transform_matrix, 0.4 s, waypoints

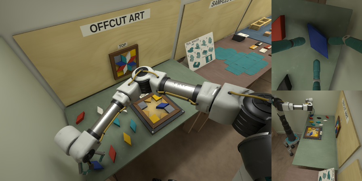R 589 -81 60, 0 0 -100, 91 42 0, 52, tips 0 -33 199, 28 16 199, -28 16 199. Base. Camera 302 43 788, 18 -66 -73, -98 -21 -5
matrix: -0.424 0.906 -0.001 0.589 0.906 0.424 0.005 -0.081 0.005 0.001 -1.000 0.060; gripper: 0.052; thumb: 0.000 -0.033 0.199; index: 0.028 0.016 0.199; middle: -0.028 0.016 0.199
base: 0.000 0.000 0.000

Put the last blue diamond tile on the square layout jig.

matrix: -0.420 0.907 0.002 0.590 0.907 0.420 0.003 -0.081 0.002 0.003 -1.000 0.039; gripper: 0.051; thumb: 0.000 -0.032 0.200; index: 0.027 0.016 0.199; middle: -0.027 0.015 0.199
